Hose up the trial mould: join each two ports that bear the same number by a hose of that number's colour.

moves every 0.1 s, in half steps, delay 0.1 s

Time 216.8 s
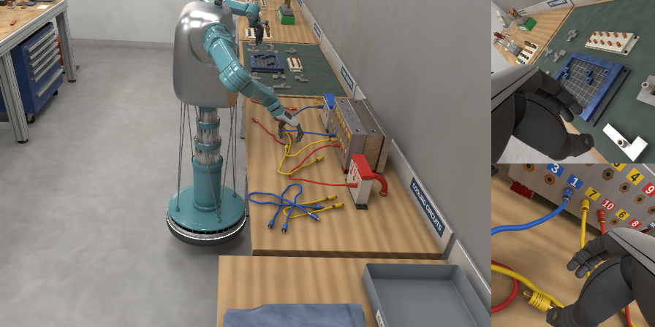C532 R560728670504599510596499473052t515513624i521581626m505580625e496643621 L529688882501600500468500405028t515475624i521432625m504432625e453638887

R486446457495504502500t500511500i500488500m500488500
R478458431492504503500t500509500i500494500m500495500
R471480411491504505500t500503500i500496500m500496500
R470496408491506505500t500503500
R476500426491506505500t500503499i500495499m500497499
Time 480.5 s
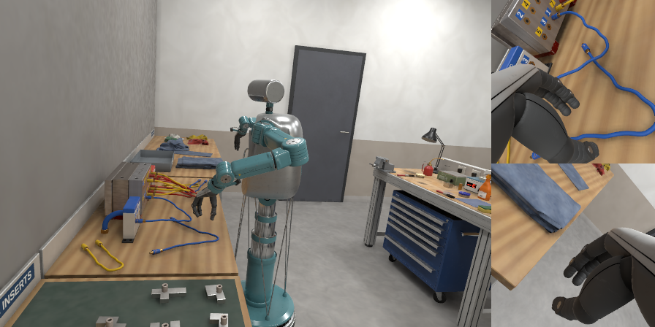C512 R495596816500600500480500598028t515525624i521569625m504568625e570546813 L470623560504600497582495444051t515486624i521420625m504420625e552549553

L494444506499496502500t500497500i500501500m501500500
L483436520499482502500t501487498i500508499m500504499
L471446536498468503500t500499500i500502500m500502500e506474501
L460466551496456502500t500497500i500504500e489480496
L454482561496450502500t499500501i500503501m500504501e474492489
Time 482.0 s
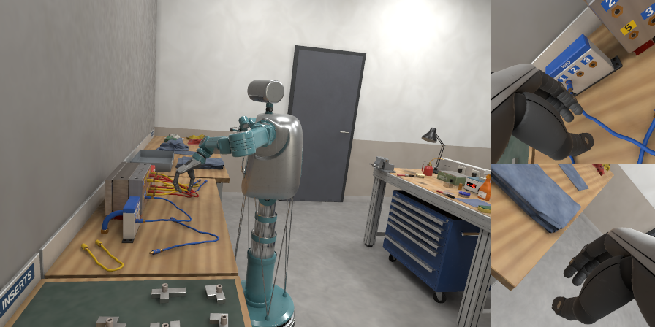C512 R495596816500600500480500598028t515525624i521569625m504568625e570546813 L438608599505599490585501552028t515474624i521432626m504432625e489544556

L465496542496464500500e406484560
L473492533496472500500e434490547
L486494520498484499500
hold
hold
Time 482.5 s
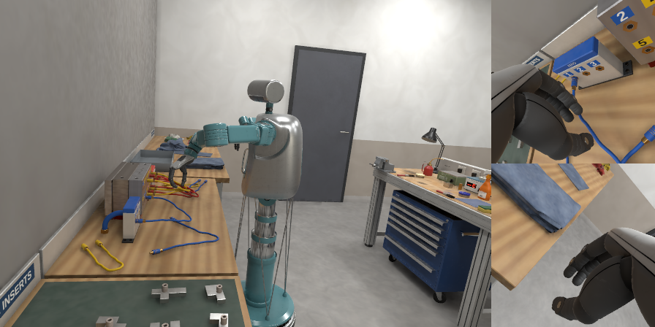C512 R494596817500600500480500598028t515525624i521569625m504568625e570547813 L432607608509599489570502572028t515474624i521432626m504432625e474541567

L500500500
L500502500502500501500
L503512499508498507500
L505522499516494516500
L508536498521492524500
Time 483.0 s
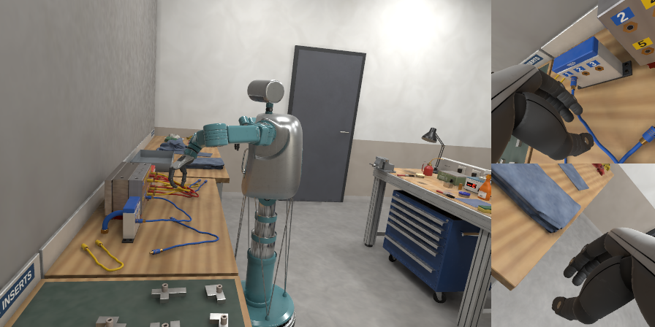C512 R494596817500600500480500598028t515525624i521569625m504568625e570547813 L432609608505600492569502572028t515474624i521432626m504432625e476543565

L508546498522492525500
L504558500518496520500
L499568502512498512500
L495574504504498505500
L491574507e473522521
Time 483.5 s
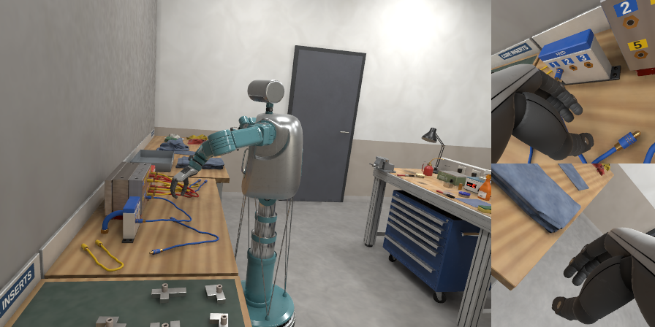C512 R495596816500600500480500598028t515525624i521569625m504568625e570547813 L432623609489599507565502576028t515474624i521432626m504432625e480550563

L491574507
L492572505
L492572505
L491572504
L492564505
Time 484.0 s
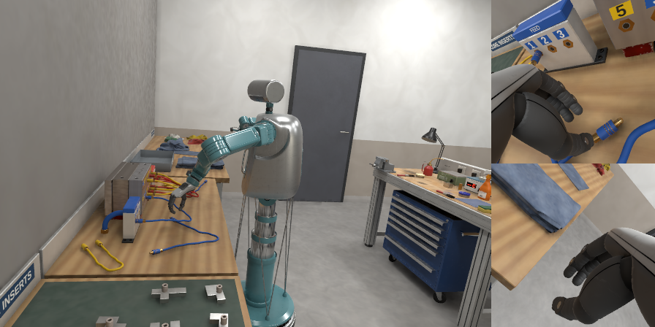C512 R495596816500600500480500598028t515525624i521569625m504568625e570547813 L430642610489599507565502576028t515474624i521432626m504432625e474558569

L495552504e485522521
L496530502
hold
hold
Lt500499501i500503500m500501501
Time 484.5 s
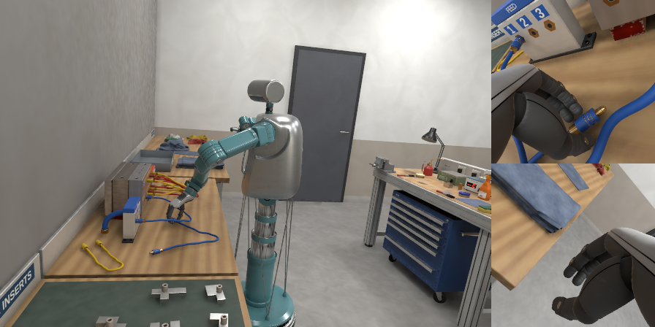C512 R495596816500600500480500598028t515525624i521569625m504568625e570546813 L429652611489599507565502576028t515474624i521432626m504432625e471562572

Lt500496501i500506500m500504501
L500502500t500495500m500504500
Lt500494500i500506500m500505500
Lt500494500i500506500m500506500
Lt500495500i500506500
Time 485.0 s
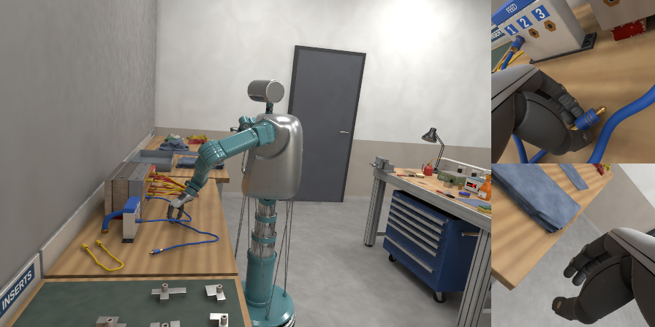C512 R495596816500600500480500598028t515525624i521569625m504568625e570546813 L429651611489599507565502576017t515469625i521439626m504437625e471562572

Lt500500499i500501499m500505500
Lm500505500
Lm500505500
Lm500505500
Lt501486496i500508497m500503498
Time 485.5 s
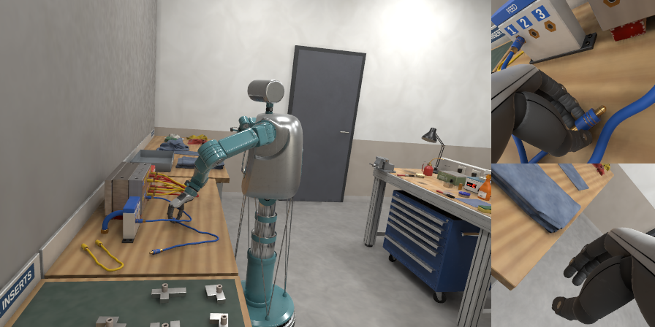C512 R495596816500600500480500598028t515525624i521569625m504568625e570546813 L429651611489599507565502576015t515471624i521439625m504443626e471562572

Lt503471489i499518493m500507496
Lt505459480i499525488m501511493
Lt505462481
L500504500m501512494
L500506500t505463481i500526488
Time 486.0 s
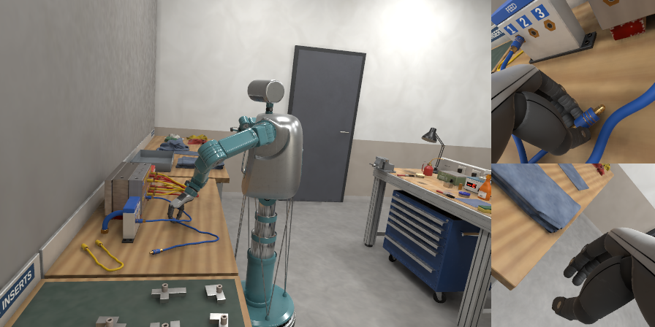C512 R495596816500600500480500598028t515525624i521569625m504568625e570546813 L429652611489599507565502576010t515466624i520440625m505443624e471562572

Lm500513494
L500506500
hold
Lt505462481
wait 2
L502488501
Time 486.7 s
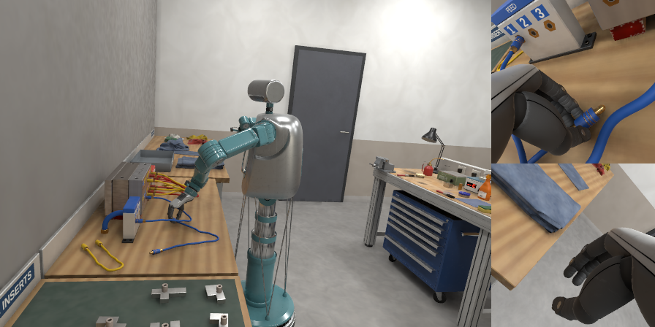C512 R495596817500600500480500598028t515525624i521569625m504568625e570546813 L429652611489599507565502576010t515466624i520440625m504443624e471562572

L502466501
L498446499
L500436500
L497424501501498498500e510462483
L495412504499496497500e507456485
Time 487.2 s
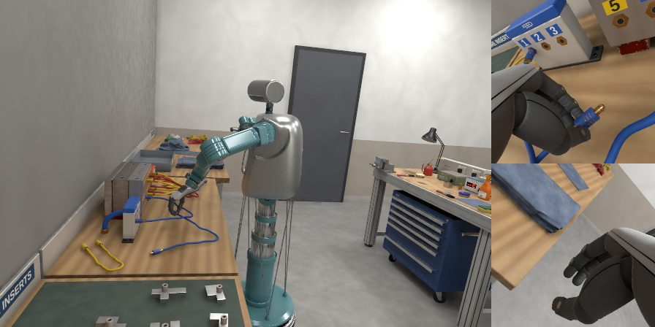C512 R495596816500600500480500598028t515525624i521569625m504568625e570546813 L429638611489599507564502577010t515466624i520440625m504443625e474555568

L489406514502486497500e495460497
L483406525505474496500e480466514
L474410536506462494500e463466531
L467416539509454493500
L465436542510450495500
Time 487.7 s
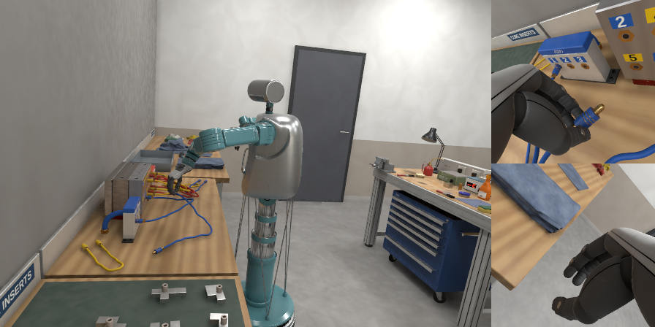C512 R495596816500600500480500598028t515525624i521569625m504568625e570546813 L424614618491599509542495590010t515466624i520440625m504443625e468546573

L467458543509450496500
L469484544509452496500
L468506541510452499500
L469532533507460500500
L472552523506470501500t506462480i499527487m501515492
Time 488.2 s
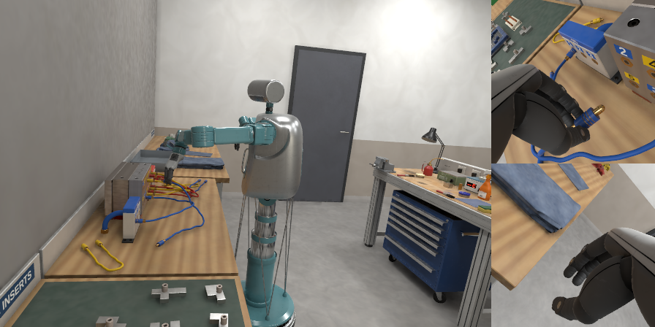C512 R495596816500600500480500598028t515525624i521569625m504568625e570546813 L415612628488598513501487599010t514466624i520440625m504442625e458548587

L478562513504482500500e486526531
L484562504502490501500
L487562499500494500500
L489564498500496500500
L489560498
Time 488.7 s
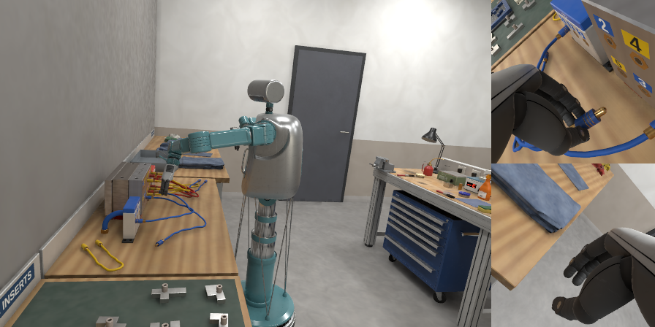C512 R495596816500600500480500598028t515525624i521569625m504568625e570547813 L411628630487598514491485598010t514466624i522441625m505442626e456556594

L492550498500498500500
L496530500
L498512499
hold
hold
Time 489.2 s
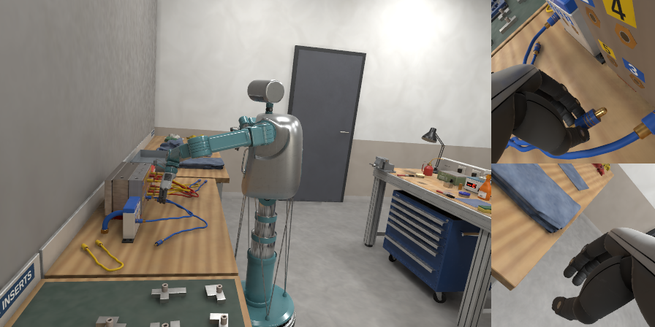C512 R495596816500600500480500598028t515525624i521569625m504568625e570547813 L409635630487598514490485598010t514466624i522441625m505442626e456560596

L487498499502490497500
L473498498501482494500
L469498498501480491500
L472498497502482492500
L483498497503488495500
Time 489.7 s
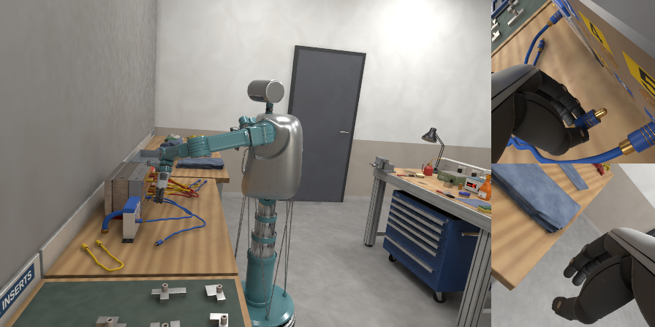C512 R495596817500600500480500598028t515525624i521569625m504568625e570547813 L404635629490599514476484596010t513466624i522442625m505441626e454561602

hold
hold
hold
L484500500497496501500
L469502498498492499500
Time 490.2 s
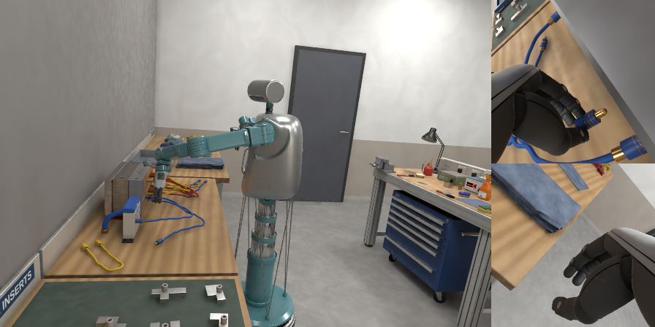C512 R495596816500600500480500598028t515525624i521569625m504568625e570547813 L402635628491599513473485595010t513466624i522442625m505441626e453561604

L469502498498492499500
L478500498
L482498499
L483498497502498501500
L480496498501496503500
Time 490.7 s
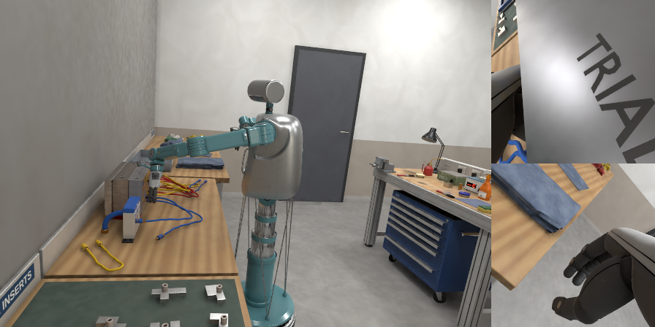C512 R495596816500600500480500598028t515525624i521569625m504568625e570547813 L396635628491599513469485594010t512466623i522441625m505441626e452562611

L480494498501496503500
L485496498499496502500
hold
hold
hold
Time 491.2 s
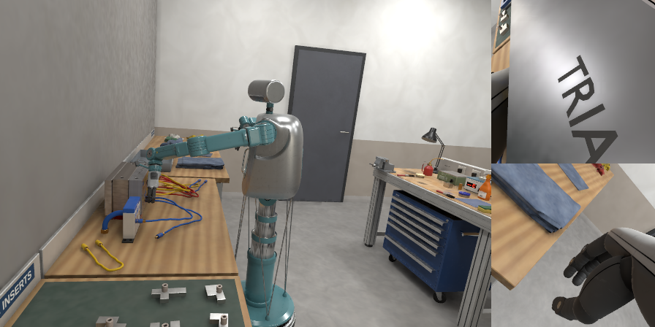C512 R495596816500600500480500598028t515525624i521569625m504568625e570547813 L395635628491599512467486593010t511466623i522441625m505441626e452562614

Lt508465483i498523489m500515493
L488496500t506481493i498511495m499506496
Lt505501500i500497500m499496499
Lt505508501i501492500m500492499
Lt506510501i501492500m500493499
Lt503509501i501493500m500494500
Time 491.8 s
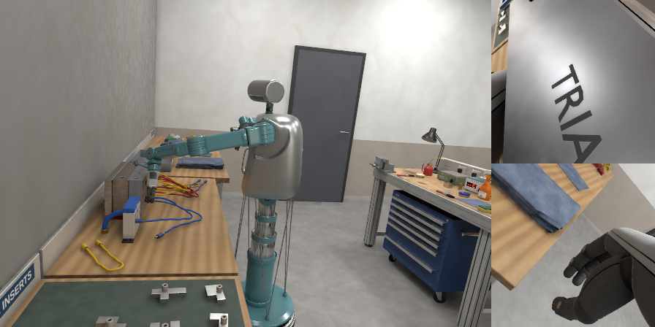C512 R494596816500600500480500598028t515525624i521569625m504568625e570547813 L393635628490599512467485593022t515471624i521434625m504433625e451562615

Lt501504500i500498500m500498500
Lt499500500
L505502499499506502500m500501500
L516504500499516506500e504490458
L526506499499522509500e509486442
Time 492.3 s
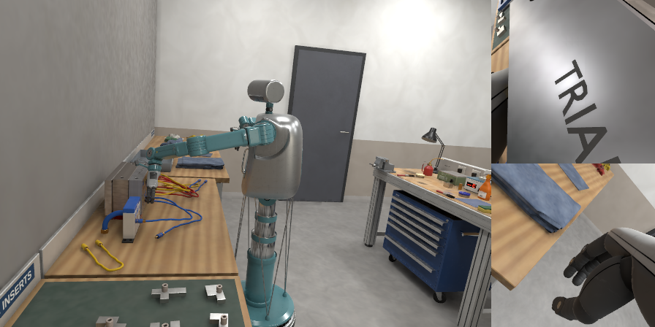C512 R494596817500600500480500598028t515525624i521569625m504568625e570547813 L395635628488599512472485595027t515474624i521432625m504432625e452561611

L531506500498524511500
L523504500499520509500
L511502502
hold
hold
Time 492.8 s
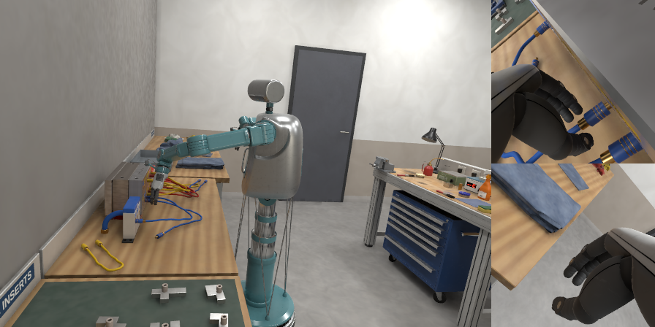C512 R495596816500600500480500598028t515525624i521569625m504568625e570546813 L399636628484598513486484598027t515474624i521432625m504432625e454560602

Lt500496500i500504500m500504500
hold
Li500504500m500504500
Lt500497500i500504500m500504500
Lt500497500i500504500m500504500
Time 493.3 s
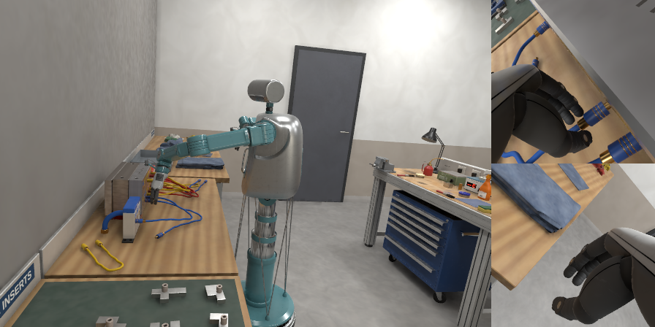C512 R495596816500600500480500598028t515525624i521569625m504568625e570546813 L399636628484598513486484598019t515470624i521437625m504437625e454560602

Lt500497500i500504500m500504500
Lt500497500i500504500m500504500
Lt500497500i500504500m500504500
Lt500497500i500504500m500504500
Lt500501500i501500500m500504500
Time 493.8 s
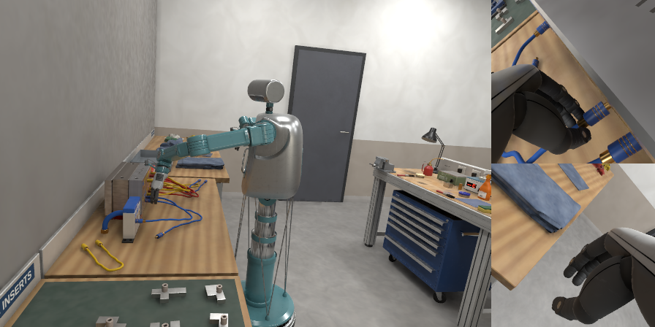C512 R495596816500600500480500598028t515525624i521569625m504568625e570546813 L399636628484598513486484598010t515467624i521442626m504443625e454560602

Li500499500m500505500
Lm500505500
Lm500506500
Lm500506499
Lm500507499
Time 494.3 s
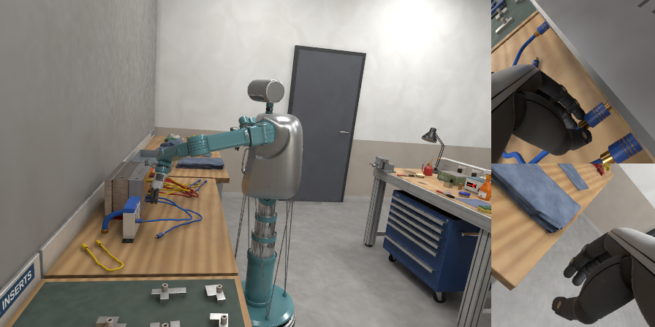C512 R495596816500600500480500598028t515525624i521569625m504568625e570546813 L399636628484598513486484598011t515469624i521441626m504447626e454560602

Lt501490498i500506498m501504498
Lt503473490i499517493m501510494
Lt505459479i498526487m502515490
Lt506456476i498526486m501517490
hold
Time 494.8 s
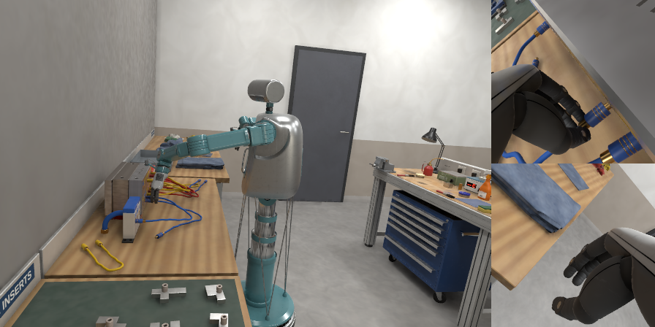C512 R495596816500600500480500598028t515525624i521569625m504568625e570546813 L399636628484598513486484598005t515466624i521446624m503447626e454560602

Lm503518490
Lt505459477i498525487m501518490
Lt505462481i498522489m501517491
Lt504466485i498520491m502516492
Lt504470488i499517493m502514493
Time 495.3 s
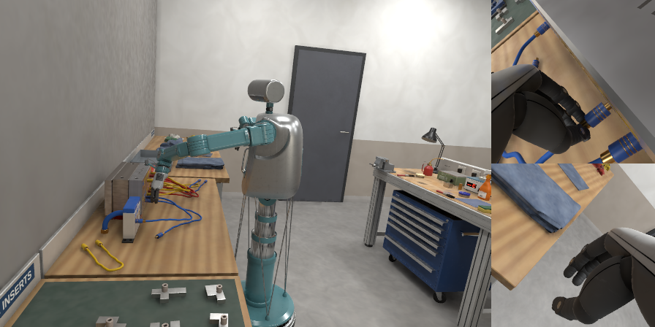C512 R495596816500600500480500598028t515525624i521569625m504568625e570546813 L399636628484598513486484598004t515466624i521446624m502448627e454560602

L498500499500500496500t503474490i498514494m503512494
L495496497502500489500t503477493i497512496m503511495
L489492498502500489500t502476492m503511495
L486492496t501480494i499510497m500511495
L480492495t500485496i499507498m500510496
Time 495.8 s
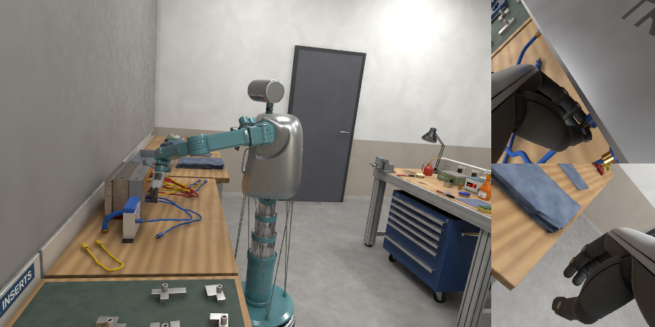C512 R495596817500600500480500598028t515525624i521569625m504568625e570546813 L399635628491599514485485598005t515467625i521447626m505447628e453559604

L476494493500500504500t500488497i499505498m500508496
L472494492t501487497m501509496
L469494493t503485496i500506498
L470494496501498505500
Lt504483495i500508497
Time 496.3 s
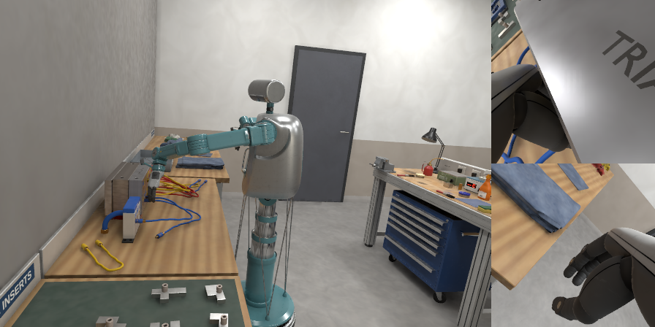C512 R495596816500600500480500598028t515525624i521569625m504568625e570546813 L395633626489598514485484598003t511466625i521447625m504449628e453559605

L499504502t505489497i500505498m501507496
L516510508499500497500
L524512510
L518512509
L511510504
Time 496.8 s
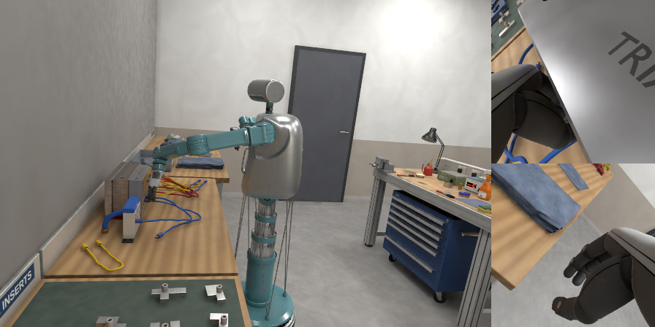C512 R495596816500600500480500598028t515525624i521569625m504568625e570546813 L397633627489598514485485598000t516460624i521449625m504453625e453559604

hold
Lm500503499
L503506502t500497499i500501499m500501499
L501502503t499504500i500494500m499492500
L503488502500500500500t499512501i501486501m500483501
L508466502497500501500t499515501i500484501m500480501
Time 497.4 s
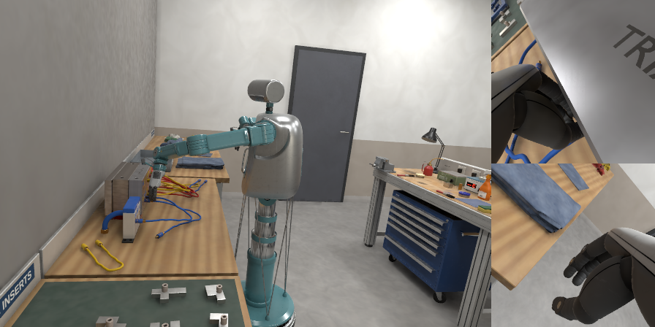C512 R495596817500600500480500598028t515525624i521569625m504568625e570546813 L398633627490598514485484598003t515463624i522444625m504446625e453559603

L517446503495500501500
L526436504491500499500i499494500e499462483
L535428507488500497500t500502500e499458486
L545416511484500495500e499454490
L547420512484500495500e498448496
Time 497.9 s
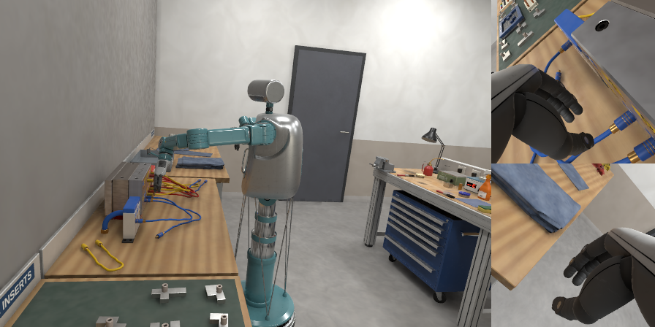C512 R495596816500600500480500598028t515525624i521569625m504568625e570546813 L405615628490599505485493599028t515475624i521432625m504432626e453549599

L537438508488500497500e496450502
L523462504492500498500e498462503
L511484502
hold
hold
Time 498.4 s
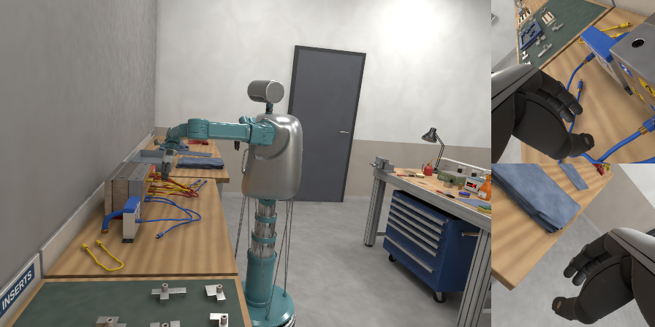C512 R495596816500600500480500598028t515525624i521569625m504568625e570547813 L411606629491600499485500599028t515475624i521432625m504432626e453541599

hold
hold
Re499486502 L497522501504500500500e503504499
L496548500510500503500e503518495
L494568499516500505500e506528487
L492580498517500506500e508538484
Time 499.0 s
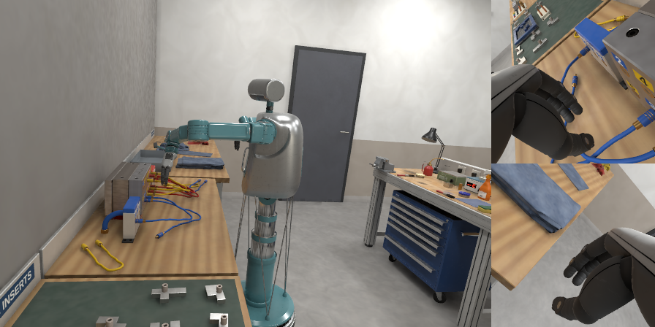C512 R495596816500600500480500598028t515525624i521569625m504568625e570546813 L410615630490599505485493599028t515475624i521432625m504432626e453545598

L492566498516500505500
L496548500511500504500
L499524502
L500508500502500501500
L500500500
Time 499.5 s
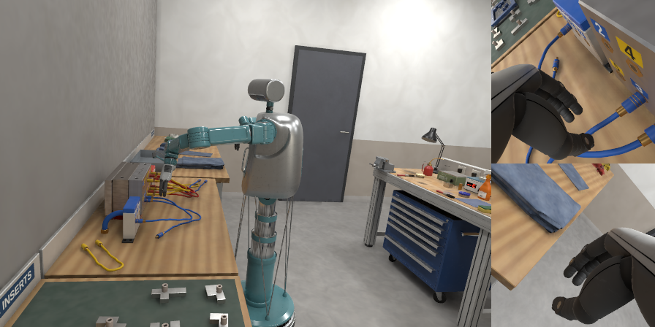C512 R495596817500600500480500598028t515525624i521569625m504568625e570545813 L409625630487598514485485598028t515475624i521432625m504432626e454550596

hold
L497500501
L480508498
L464518494501500503500
L455524494500500504500
L459526494500500504500
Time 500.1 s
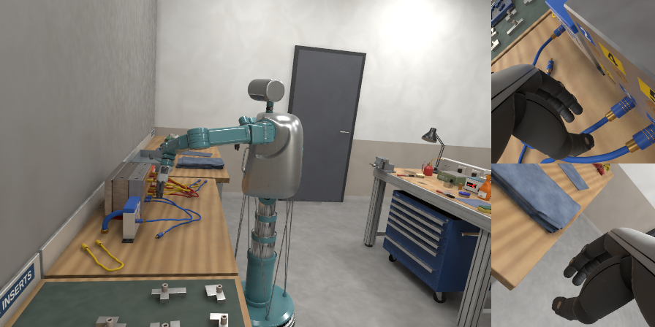C512 R495596816500600500480500598028t515525624i521569625m504568625e570545813 L403628629486598514485484598028t515475624i521432625m504432626e453552600

L470526496498500503500
L480526498
L489528498
L494526499
L497516498
